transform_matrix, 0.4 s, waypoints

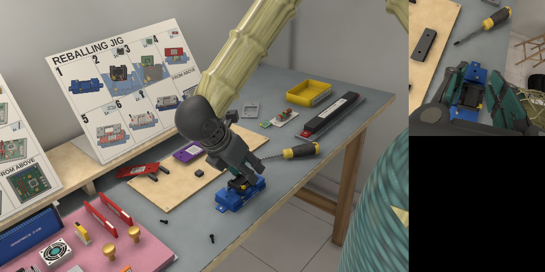R 513 -57 66, 4 -55 -83, -99 -12 4, 43. Camera 32 380 570, 70 -48 -53, -60 -79 -9
matrix: 0.121 -0.992 0.037 0.513 -0.826 -0.121 -0.550 -0.057 0.550 0.036 -0.834 0.066; gripper: 0.043

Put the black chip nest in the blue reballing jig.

matrix: 0.154 -0.987 -0.033 0.518 -0.860 -0.118 -0.496 -0.060 0.486 0.105 -0.868 0.050; gripper: 0.033
